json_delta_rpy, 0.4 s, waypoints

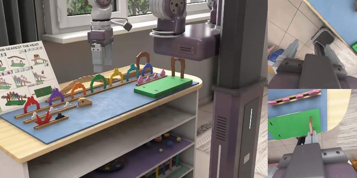R 330 -245 891, 0 -1 -100, 0 -100 1, 5. L 137 438 1007, 0 -1 -100, 49 -87 1, 94. Base. Camera -695 1147 1280, 66 -68 -31, -72 -69 -2

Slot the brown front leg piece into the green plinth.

{"right": {"position": {"x": -1.5, "y": 7.9, "z": -7.8}, "rotation": {"roll": -4.1, "pitch": -0.6, "yaw": 0.2}, "grip": 0.00}, "left": {"position": {"x": 0.4, "y": 0.4, "z": -0.2}}, "base": {"forward": 0.5, "left": -0.4, "turn_left": 0.1}}
